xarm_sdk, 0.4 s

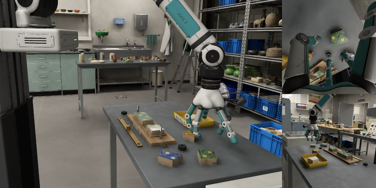R 662 -214 88, 0 0 -100, -99 -10 0, 74, tips 0 -45 146, 113 -37 129, 27 37 146, -26 36 147, -113 -37 129. Base. Camera 406 -988 397, 4 97 -23, 100 -4 2
arm.set_servo_cartesian([662.5, -214.4, 87.8, -180.0, 0.3, -84.1])
arm.set_gripper_position(399)
arm.move_thumb(0.0, -45.2, 146.4)
arm.move_index(113.1, -36.6, 128.9)
arm.move_middle(26.5, 36.7, 146.5)
arm.move_ring(-26.3, 36.4, 146.5)
arm.move_little(-113.2, -36.8, 128.9)
base.move(0.0, 0.0, 0.0)

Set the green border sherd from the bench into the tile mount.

arm.set_servo_cartesian([656.8, -253.0, 58.5, -179.8, 0.1, -96.5])
arm.move_thumb(0.0, -45.0, 146.5)
arm.move_index(112.5, -36.4, 129.5)
arm.move_middle(26.5, 36.8, 146.4)
arm.move_ring(-26.7, 37.2, 146.3)
arm.move_little(-113.7, -36.6, 128.3)
